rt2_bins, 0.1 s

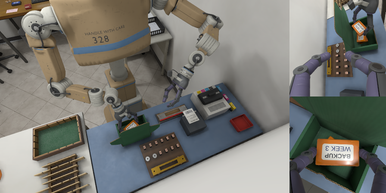R 403 -70 110, 48 18 -86, 35 -94 0, 79, tips 0 -48 146, 0 48 147. L 440 122 318, 30 -69 -66, -89 6 -46, 27, tips 0 22 146, 0 -22 147. Base. Camera 712 -122 941, -47 22 -85, 42 91 0

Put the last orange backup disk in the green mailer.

0 129 130 128 128 128 128 124 128 128 128 128 128 128 128 128 128 128 128 128 200 128 128 128 128 128 128 128 128 128
